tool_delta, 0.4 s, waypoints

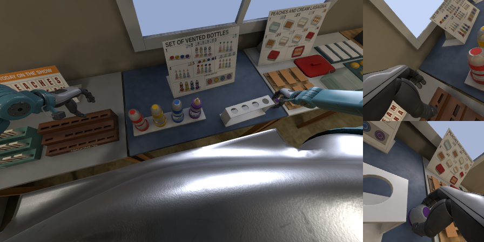R 551 618 405, 0 100 0, 26 0 96, 41, tips 15 19 124, 21 74 125, 4 75 125. L -392 444 267, 0 100 0, -10 0 -99, 58, tips 15 -10 124, 22 -83 125, 4 -83 125. Base. Camera 647, 0 91 42, 100 0 0

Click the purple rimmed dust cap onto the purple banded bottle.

R526489414500500497483t502528493i499480495m500489497 L500500500500500500501t500500500i500499500m500500500 B500500500
